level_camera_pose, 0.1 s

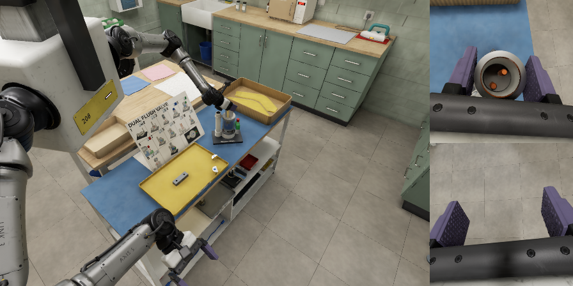R -39 689 216, 67 57 -48, -58 0 -81, 94. L 88 770 1113, 63 63 45, 58 0 -81, 57. Base. Camera 1012, 0 69 72, 100 0 0
R490672304567557452442500419094 L522693528563563545558500419057 B500500500

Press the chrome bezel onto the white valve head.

L522692528563563545558500419072
